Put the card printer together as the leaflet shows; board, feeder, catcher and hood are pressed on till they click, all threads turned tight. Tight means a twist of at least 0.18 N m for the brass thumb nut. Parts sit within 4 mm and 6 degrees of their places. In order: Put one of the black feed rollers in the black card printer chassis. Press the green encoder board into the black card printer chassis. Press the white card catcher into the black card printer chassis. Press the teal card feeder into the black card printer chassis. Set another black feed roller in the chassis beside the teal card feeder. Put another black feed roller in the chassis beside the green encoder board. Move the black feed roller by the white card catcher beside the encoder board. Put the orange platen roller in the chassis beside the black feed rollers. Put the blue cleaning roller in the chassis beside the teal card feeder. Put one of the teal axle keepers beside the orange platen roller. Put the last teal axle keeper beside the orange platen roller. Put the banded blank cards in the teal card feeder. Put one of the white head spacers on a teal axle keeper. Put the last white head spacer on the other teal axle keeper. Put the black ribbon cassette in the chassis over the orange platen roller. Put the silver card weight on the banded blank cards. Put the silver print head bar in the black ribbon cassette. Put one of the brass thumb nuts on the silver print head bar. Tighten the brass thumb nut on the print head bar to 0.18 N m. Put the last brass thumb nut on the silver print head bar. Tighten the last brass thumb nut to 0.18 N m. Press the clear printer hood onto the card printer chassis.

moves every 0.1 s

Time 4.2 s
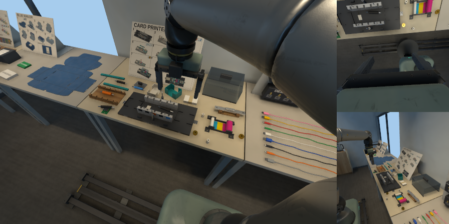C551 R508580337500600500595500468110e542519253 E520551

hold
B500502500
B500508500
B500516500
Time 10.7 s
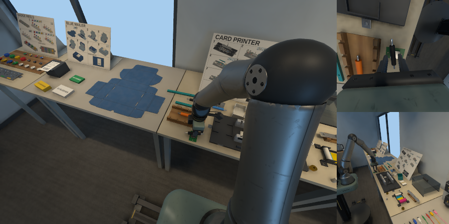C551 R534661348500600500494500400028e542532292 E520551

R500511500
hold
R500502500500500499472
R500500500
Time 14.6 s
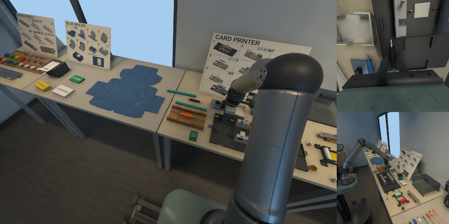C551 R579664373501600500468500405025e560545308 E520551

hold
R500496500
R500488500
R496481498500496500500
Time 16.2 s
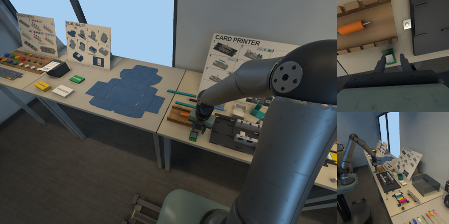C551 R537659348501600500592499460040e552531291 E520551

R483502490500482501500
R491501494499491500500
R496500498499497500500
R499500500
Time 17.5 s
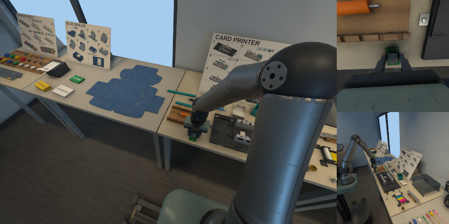C551 R534667347500600500596500472040e551535297 E520551

R500502500500500500460
hold
hold
hold
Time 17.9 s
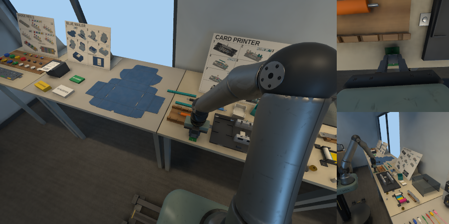C551 R534667347500600500596500472027e551535297 E520551

R500498500
R500491500
R502483500
R513474500
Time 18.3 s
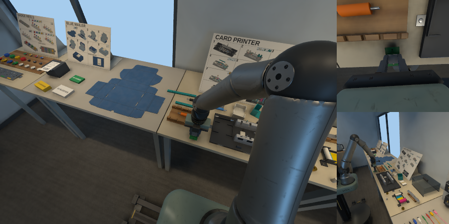C551 R535662347500600500596500472027e551533294 E520551

R528468501
R545473501500501500500
R556482501
R561486501499501500500
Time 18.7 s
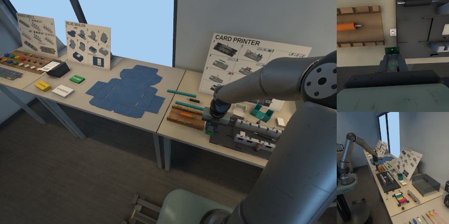C551 R556651347500600500596500471027e558528284 E520551

R563487500499502500500
R563487500500502500500
R562487501e522502492
R560491501500501499500
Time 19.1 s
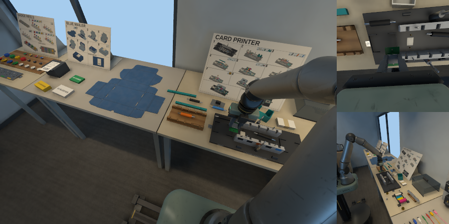C551 R583645348500600500595500469027e567528280 E520551

R556499501500502499500
R538515500500501500500
R520531500
R508531501
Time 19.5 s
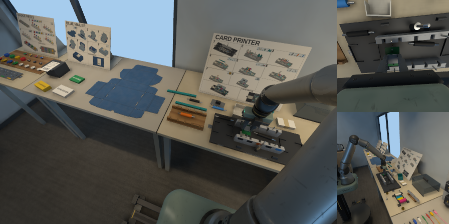C551 R598652348500600500595500468027e577533284 E520551

R501522500
R499510500
R500503500
hold
hold
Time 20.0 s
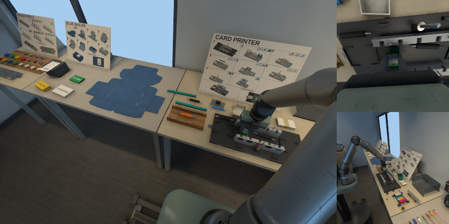C551 R598658348500600500595500468027e578535287 E520551

R500503500
R500507500
R500508500499500500500
R500508500
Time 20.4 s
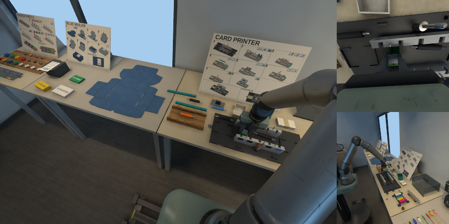C551 R598661348500600499595500468027e579536289 E520551

R499507500
R499505500
R500506500
R500506500
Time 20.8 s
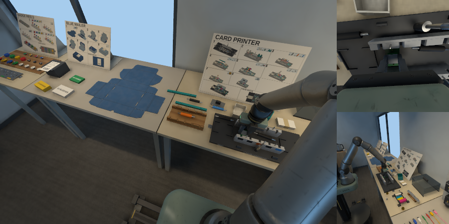C551 R598663348500600499595500468027e580538290 E520551

R500507500
R500509500
hold
hold
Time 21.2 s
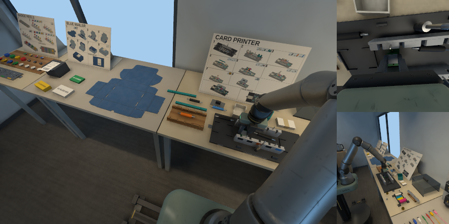C551 R598663349500600500595500468027e580538291 E520551

R500505499
R500502499
R500500499
R500499499
R500498499
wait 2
R500500500500500500500
hold
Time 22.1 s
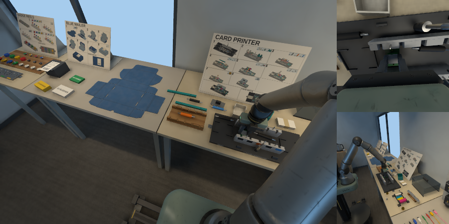C551 R598663348500600500595500468027e580538290 E520551

hold
hold
R500500500500500500510
R500500500500500500508
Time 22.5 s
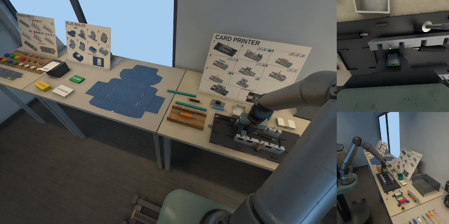C551 R598663348500600500595500468037e580538290 E520551

hold
hold
R500496500
R500488499
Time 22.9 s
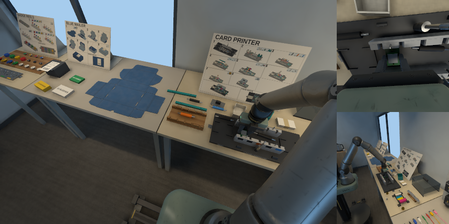C551 R598662348500600500595500468035e580537290 E520551

R500476501
R499461507499499500500
R499458513499493500540
R499471519500478500540
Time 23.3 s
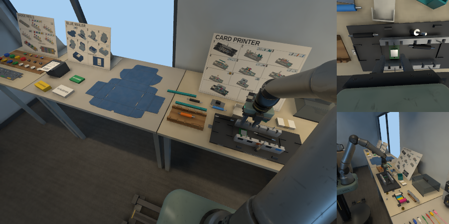C551 R598646353500600499597500477059e576533284 E520551

R499487526500466500540
R499499532499463500536
R500505535500462500500
R502508536500462500500
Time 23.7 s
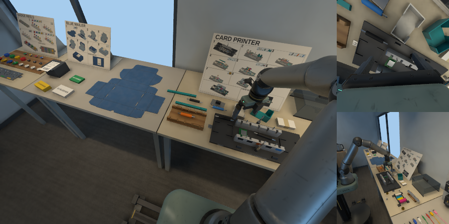C551 R598646367501600499594500534110e581538290 E520551

R505508536500463500500
R507509536501462500500
R509509534501463501500
R509509530501465501500
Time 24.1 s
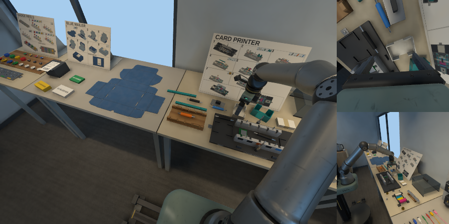C551 R601649382500600499561501580110e589550300 E520551

R508510525501471500500
R505513515501484499500
R502513507
R500507502500500500500
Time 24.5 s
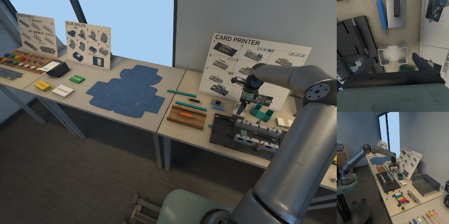C551 R602654388500600500542500591110e592558306 E520551

R500501500500500500500
hold
hold
R500504500
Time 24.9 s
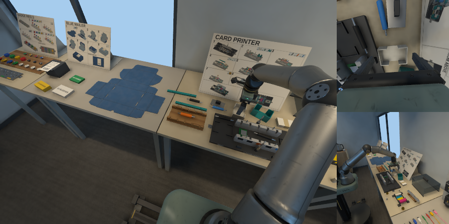C551 R602654388500600500542500591110e592558306 E520551

R500509500
R501514500
R501516500
R500514500
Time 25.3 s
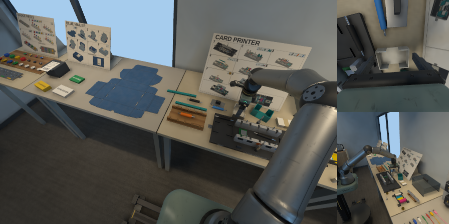C551 R603661388500600500542500591110e593561307 E520551

R499510501
R500505500
R500502500500500500460
R500500500500500500460e504502498
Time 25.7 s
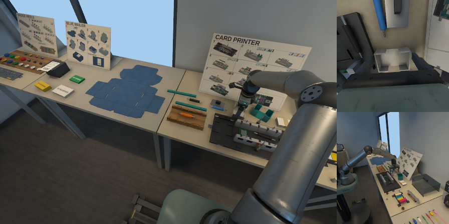C551 R602663388500600500542500591095e593562308 E520551

R500500500500500500460e504502498
R501499500500500500490e501500499
R500498500500500500490
R500491500500500500490
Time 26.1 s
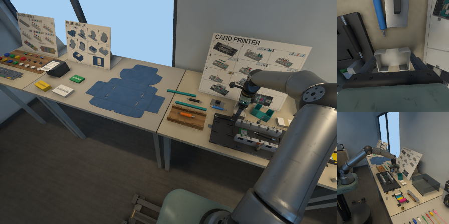C551 R602662388500600500542500591095e594562308 E520551

R499481499
R497468498
R494460495500502500500
R490465489500513500500
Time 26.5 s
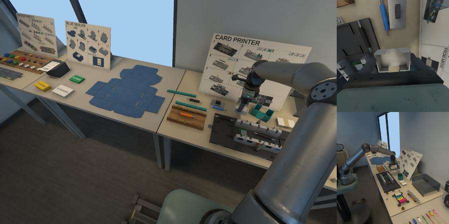C551 R601647386500600501546499589095e592555304 E520551

R486476484500526500500
R481485481500533501500
R477491478500537501500
R475494475499539500500
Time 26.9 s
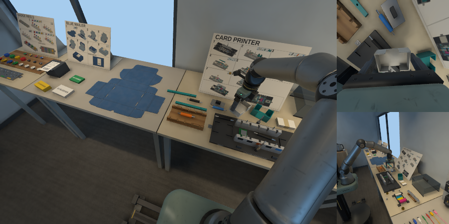C551 R592642377500600501585500553095e583544297 E520551

R475495474499539500500
R476496475500538500500
R477499477500538500500
R480503480500538501500
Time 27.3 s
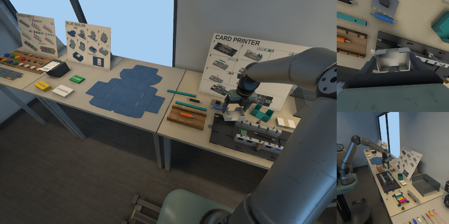C551 R581641366501600501600500497095e572535290 E520551

R483508483500535501500
R486519485499523500500
R487529487499510500500
R492529492
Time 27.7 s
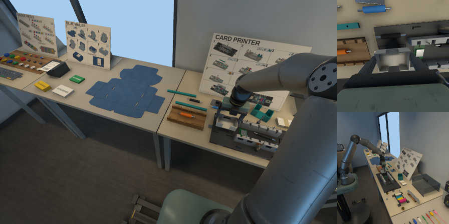C551 R575650360500600500595500468095e568533290 E520551

R497521497
R499511499500500500500
R500503500
hold
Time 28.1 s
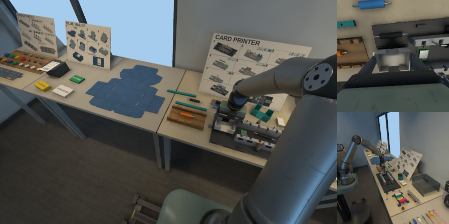C551 R575654359500600500595500467095e568535293 E520551

hold
R500503500504500501500
R500506500508500501500
R500506500507500501500
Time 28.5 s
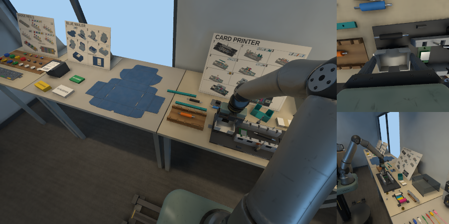C551 R575656360499600507595503468095e569534291 E520551

R500504500504500501500
R501502499
R501501499
R500502499499500497500
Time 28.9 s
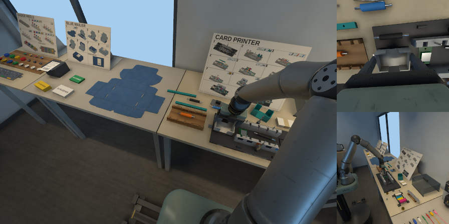C551 R575657359499600509595504468095e569534291 E520551

R500502499499500495500
R499501499
R499501498499500500500
R499502499496500501500
